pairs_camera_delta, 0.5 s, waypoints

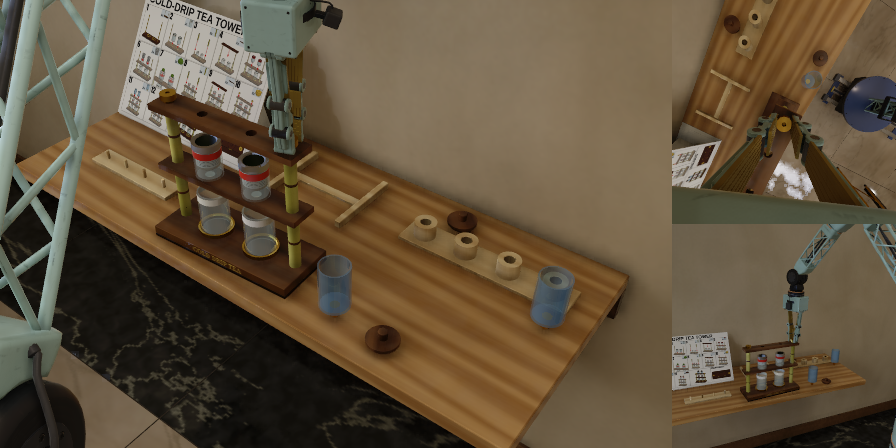R -76 -145 1219, 0 78 63, -30 60 -74, 27. Base. Camera 957, 0 -78 -63

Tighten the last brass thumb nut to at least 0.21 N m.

position x=+0 y=+0 z=+0 rotation rx=+0.1 ry=+36.6 rz=+29.5 grip=-9 | base forward=+0 left=+0 turn_left=+0.0
